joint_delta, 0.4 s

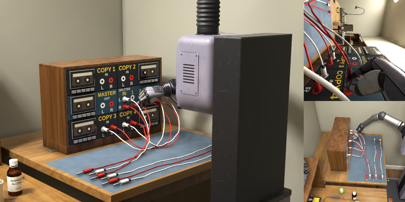R joints 107 33 2 64 -109 71 1, 603 -236 951, 67 35 -65, -8 91 41, 1, tips 15 31 105, 13 51 106, 6 38 53, -8 36 47. Torso joints 824. Base. Camera -802 1023 1334, 71 -68 -19, -69 -73 0

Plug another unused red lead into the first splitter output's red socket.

R517506495529503489485506t500496500i499504500m500500500r500499501 B500500500
